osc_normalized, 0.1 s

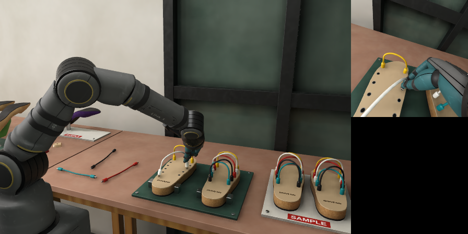R 455 -278 75, 13 43 -89, 96 -28 0, 0, tips 14 36 106, 14 46 106, 5 38 52. Base. Camera -371 -593 454, 89 38 -26, 39 -92 -1

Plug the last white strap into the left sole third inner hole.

[0.004, 0.000, -0.009, 0.000, 0.000, 0.000, 1.00, 0.000, 0.000, 0.000, 0.000, 0.000, 0.000, 0.000, 0.000, 0.000, 0.000, 0.000, 0.000]
